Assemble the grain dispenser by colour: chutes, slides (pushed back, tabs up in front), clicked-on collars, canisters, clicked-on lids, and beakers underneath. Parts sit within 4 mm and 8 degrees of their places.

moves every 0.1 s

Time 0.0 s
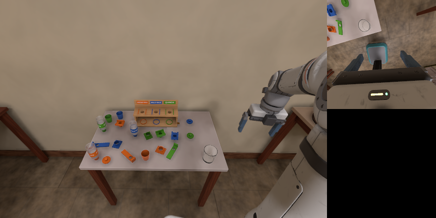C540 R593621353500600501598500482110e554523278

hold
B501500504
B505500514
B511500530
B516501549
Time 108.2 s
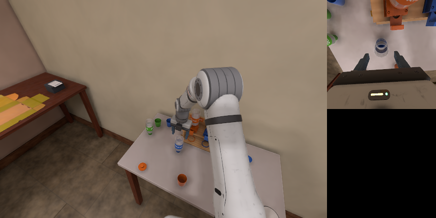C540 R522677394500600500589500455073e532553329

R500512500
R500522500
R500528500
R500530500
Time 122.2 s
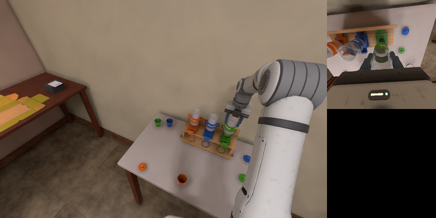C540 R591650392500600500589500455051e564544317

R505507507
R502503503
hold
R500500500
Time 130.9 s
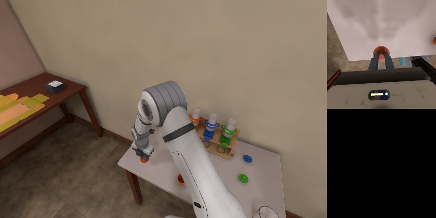C540 R470696367500600500589500455018e499561323

R530456519
R532458521
R534460522
R535461523
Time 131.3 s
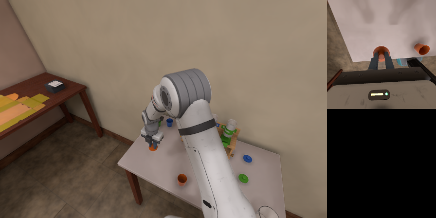C540 R484677376500600500589500455018e510551320

R536463524
R537465524
R539466524
R539467525
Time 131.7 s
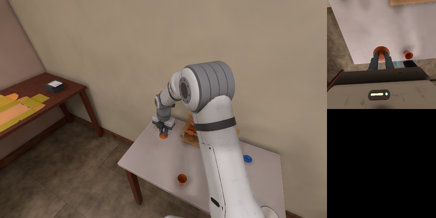C540 R500662386500600500589500455018e521546319

R540468526
R540470526
R541471526
R542472526
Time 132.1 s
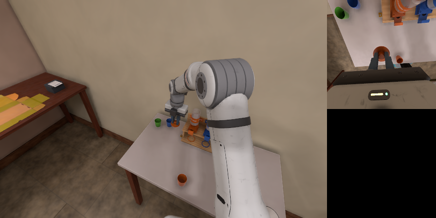C540 R516650397500600500589500455018e530544319

R542473527
R543476528
R544479529
R544483528
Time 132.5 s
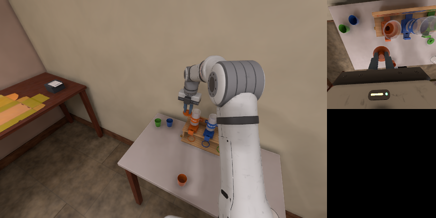C540 R534640408500600500589500455018e538546322

R542489526
R535498522
R524507515
R512510508
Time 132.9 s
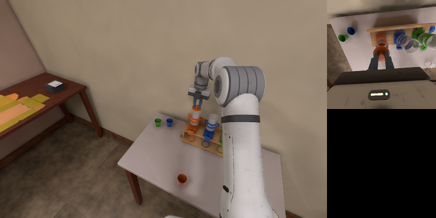C540 R546641416500600499589500455018e544552328

R504508503
R501504500
R500502500
hold
hold
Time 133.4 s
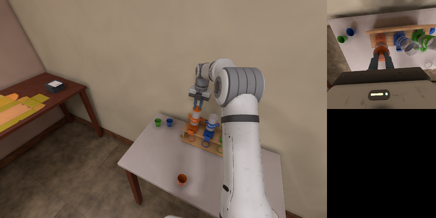C540 R547642417500600500589499455018e544553329

hold
R499503499
R499506498
R499508499
R500507499
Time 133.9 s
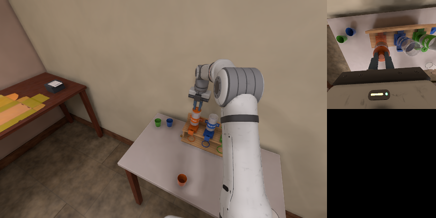C540 R547644416500600500589499455018e544553330

R500507500
R500506500
R500507500
R500510499
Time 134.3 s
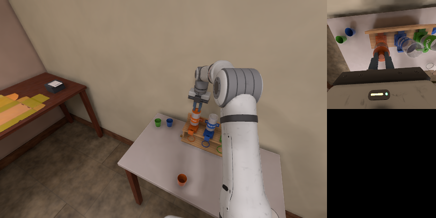C540 R546646417500600500589500455018e544554331

R500514499
R500519500
R500522500
R500523500
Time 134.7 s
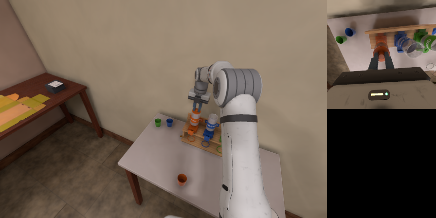C540 R547647418501600501589500455018e544555332

R500524500
R500522500
R500517500
R500510500
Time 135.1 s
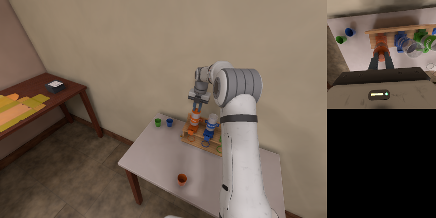C540 R547647417501600501589500455018e544554332

R500504500
R500500500
R500497500
R500496500
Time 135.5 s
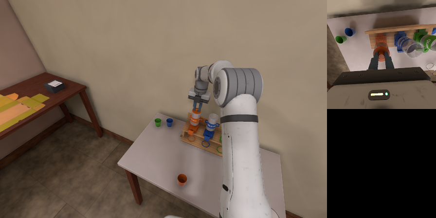C540 R547646416500600500589499455018e544554330

R500496499
hold
hold
hold
R500502500
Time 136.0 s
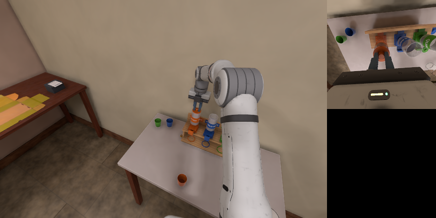C540 R547645416500600500589500455018e544554330

R500504500500499500514
R500504500
R500501500500500500500
hold
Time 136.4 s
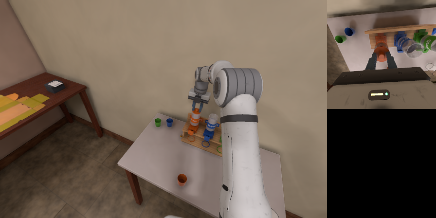C540 R547647417500600500590500455032e544554330

R500500500
hold
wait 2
R500493500
R501485499
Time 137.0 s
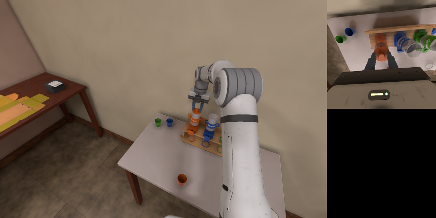C540 R547645416500600500589500455032e544554330

R508478496
R517476492500500500510
R532478486
R543482481
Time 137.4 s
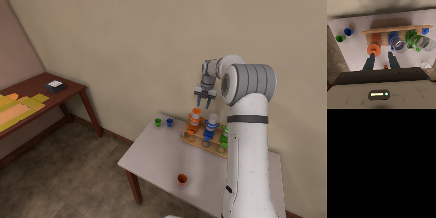C540 R556636413501600500589500455042e547549326

R550488477
R552492476
R552497476
R552500476
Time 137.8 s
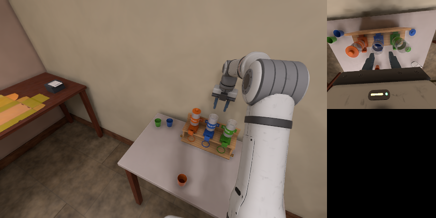C540 R576634403500600500590500455042e556544319

R552505476
R551509476
R551513477500500500500
R549517477
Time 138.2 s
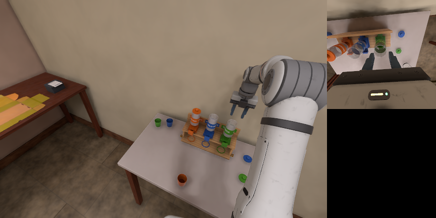C540 R597638394500600500590500455042e565543315

R548522478
R545527479
R543532481
R539536482
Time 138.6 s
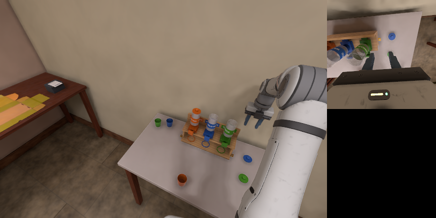C540 R616649386500600500590500455042e574546314

R535542483
R530545485500500500500
R525550488
R519552491
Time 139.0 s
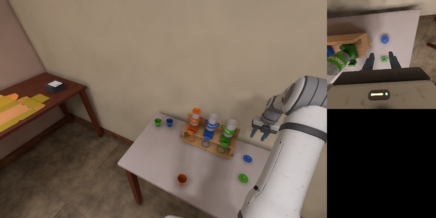C540 R627668380500600500590500455042e584554318

R514555493
R509555495
R505553497
R502548499
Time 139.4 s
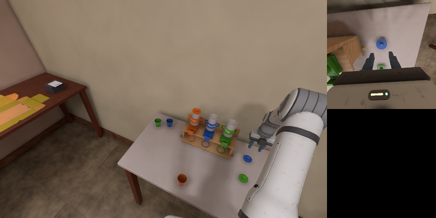C540 R631690379500600500590500455042e591566323

R500537500
R500526500
R500515500
R500508500
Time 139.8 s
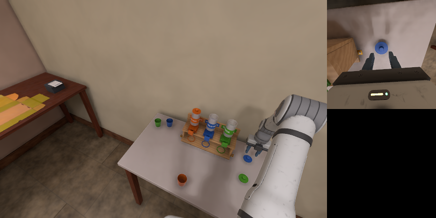C540 R631700379500600500590500455042e594574327

hold
hold
hold
R500506500
R500514500
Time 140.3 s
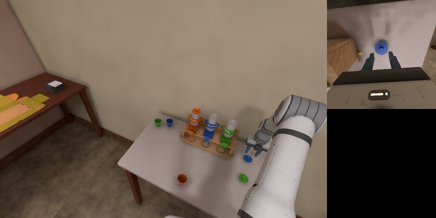C540 R631701379500600500590500455042e595575327

R500523499
R500527500
R500523499
R500516500
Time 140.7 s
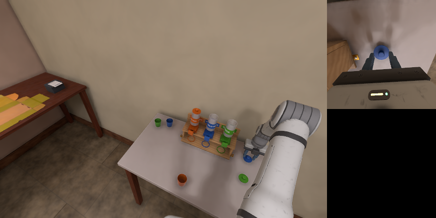C540 R631711379500600500590500455042e596582330

R500507500
hold
hold
hold
R500499500500500500460
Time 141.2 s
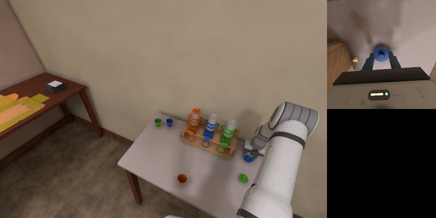C540 R631713379500600500590500455042e597583330

R500500500500500500460
R500500500500500500460
R500500500500500500467
hold
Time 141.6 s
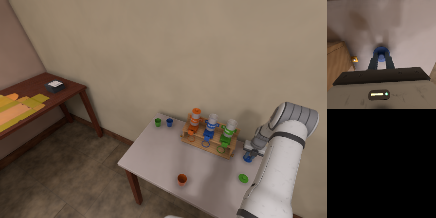C540 R631713379500600500590500455019e597583330

hold
R500496499
R500489499
R500477500
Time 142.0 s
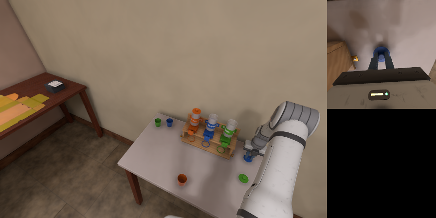C540 R631711379500600500590500455018e596582330

R500465500
R500454501
R499446501
R496442502
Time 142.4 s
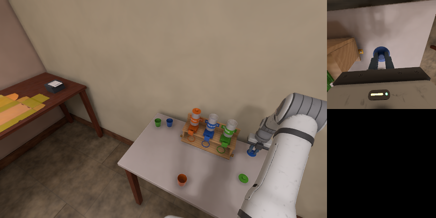C540 R631694379500600500590500455018e593570325

R493442503
R490443504
R487444506
R482446508
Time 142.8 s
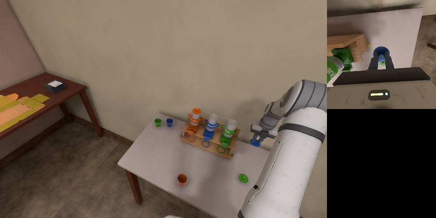C540 R627671381500600500590500455018e586557319

R477448510
R472451513
R468455515
R463460517
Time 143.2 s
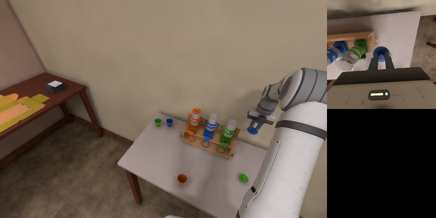C540 R616651385500600500589500455018e576547315

R459464518
R455470520
R452477521
R449484522
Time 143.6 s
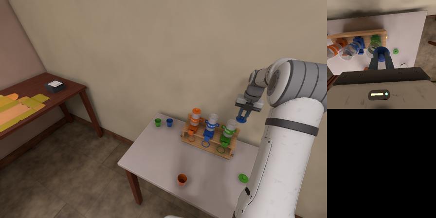C540 R598638393500600500589500455018e566543314

R448490523
R449498523
R452506522
R460511517
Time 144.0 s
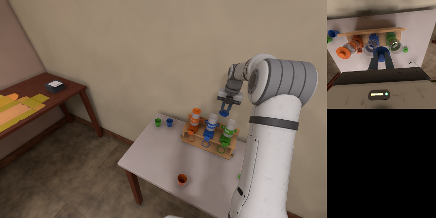C540 R578637402500600500590500455018e558544318

R472515511
R485513506
R494510503
R498505501
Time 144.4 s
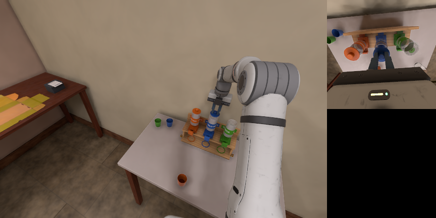C540 R570642405500600500590500455018e555547322

hold
hold
R500503500
R500507500
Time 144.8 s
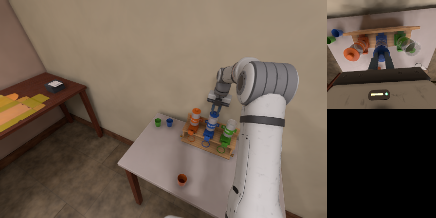C540 R569643406500600500590500455018e555547322

R500509500
R500508500
R500506499
R500506499
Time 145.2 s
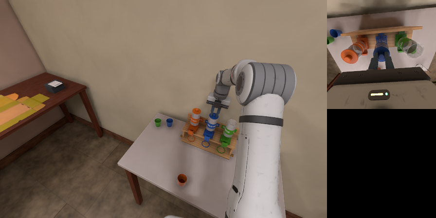C540 R569646405500600500590500455018e555548323

R500507500
R500510500
R500514500
R500518500
